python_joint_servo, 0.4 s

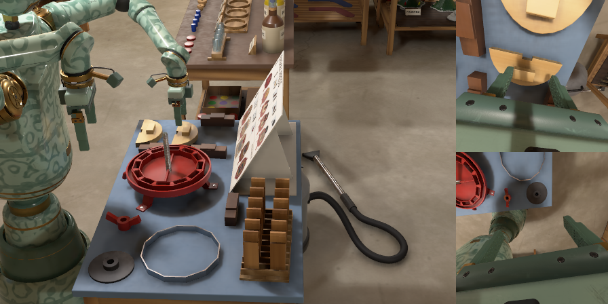R joints 24 128 2 126 164 -103 61, 302 -366 1182, 0 0 -100, 0 -100 0, 110. L joints 104 44 -122 102 -111 73 -153, 472 242 871, 0 -1 -100, 17 99 -1, 67. Torso joints 322. Base. Camera 602 -1648 1915, 1 85 -53, 100 -4 -4
right.servo_j([0.427, 2.238, 0.042, 2.195, 2.866, -1.794, 1.060])
right.gripper.move(0.110)
left.servo_j([1.820, 0.768, -2.133, 1.785, -1.937, 1.270, -2.668])
left.gripper.move(0.067)
torso.move(0.322)
base.move(0.000, 0.000, 0.000)

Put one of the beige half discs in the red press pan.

right.servo_j([0.429, 2.237, 0.040, 2.195, 2.866, -1.795, 1.059])
left.servo_j([1.801, 0.695, -2.109, 1.707, -1.909, 1.278, -2.679])
